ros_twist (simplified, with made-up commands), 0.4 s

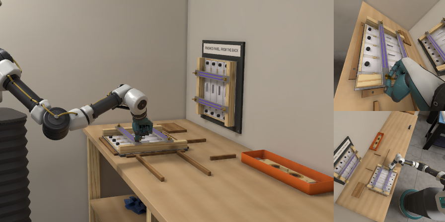R 508 -422 53, 1 0 -100, 76 65 1, 2, tips 18 34 106, 18 57 108, 6 44 66, -10 42 59, -21 41 53. Base. Camera -531 -1853 509, 63 76 -18, 77 -64 1

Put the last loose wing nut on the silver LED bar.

twist: {linear: {x: 0.002, y: -0.001, z: 0.001}, angular: {x: 0.00, y: 0.00, z: 0.00}}
gripper: {position: 0.004}
thumb: {thumb_x: 0.000, thumb_y: -0.009, thumb_z: 0.003}
index: {index_x: -0.001, index_y: 0.013, index_z: 0.004}
middle: {middle_x: 0.000, middle_y: 0.000, middle_z: 0.000}
ring: {ring_x: 0.000, ring_y: 0.000, ring_z: 0.000}
little: {little_x: 0.000, little_y: 0.000, little_z: 0.000}
cmd_vel: {linear: {x: 0.000, y: 0.000}, angular: {z: 0.000}}
